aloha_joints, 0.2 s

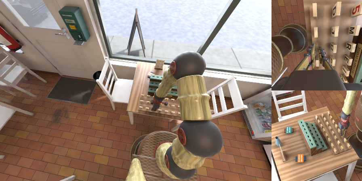R joints -13 21 41 110 1 8 -79, 418 88 807, -1 0 -100, 100 1 -1, 11. Torso joints 282. Base. Camera 44 205 1757, 50 9 -86, 18 -98 0
[-0.221, 0.366, 0.715, 1.924, 0.018, 0.139, -1.375, 0.08, 0.282, 0.000, 0.000, 0.000]

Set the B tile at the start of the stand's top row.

[-0.220, 0.346, 0.707, 1.937, 0.017, 0.153, -1.375, 0.00, 0.282, 0.000, 0.000, 0.000]
